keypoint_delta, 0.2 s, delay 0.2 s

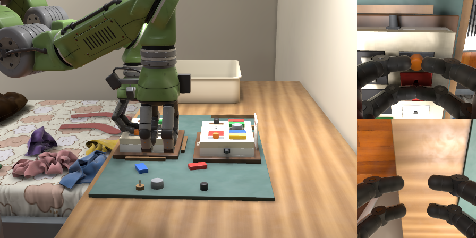R -36 281 812, 0 100 0, 8 0 100, 24, tips 18 -20 130, 18 20 130, -18 20 131, -18 -20 131. L -111 371 1211, 0 100 -1, -99 0 10, 9, tips 18 12 131, 18 -13 131, -18 -5 130, -18 5 129. Base. Camera 430, 0 27 96, 100 2 0

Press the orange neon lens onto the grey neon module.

R500500500499500496500500505t500500500i500500500m500500500r500500500 L500499500495499501504499500t500502500i500499500m500499500r500501500 B500500500
